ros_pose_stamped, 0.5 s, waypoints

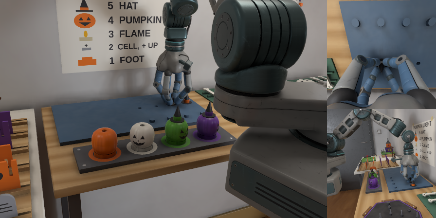R 573 -97 30, 0 0 -100, 90 43 0, 17, tips 0 -18 157, 18 0 157, 0 18 157, -18 0 157. Camera -85 557 377, 67 -63 -38, -67 -74 4
pose: {position: {x: 0.5732, y: -0.0974, z: 0.0304}, orientation: {x: -0.535, y: -0.845, z: 0.000, w: 0.001}}
gripper: {position: 0.0169}
thumb: {thumb_x: 0.0000, thumb_y: -0.0178, thumb_z: 0.1572}
index: {index_x: 0.0181, index_y: 0.0000, index_z: 0.1571}
middle: {middle_x: 0.0000, middle_y: 0.0181, middle_z: 0.1575}
ring: {ring_x: -0.0180, ring_y: 0.0000, ring_z: 0.1571}

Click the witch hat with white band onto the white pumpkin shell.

pose: {position: {x: 0.5731, y: -0.0975, z: 0.0344}, orientation: {x: -0.542, y: -0.840, z: 0.000, w: 0.000}}
gripper: {position: 0.0000}
thumb: {thumb_x: 0.0000, thumb_y: -0.0068, thumb_z: 0.1512}
index: {index_x: 0.0011, index_y: 0.0000, index_z: 0.1481}
middle: {middle_x: 0.0000, middle_y: 0.0001, middle_z: 0.1475}
ring: {ring_x: -0.0010, ring_y: 0.0000, ring_z: 0.1481}
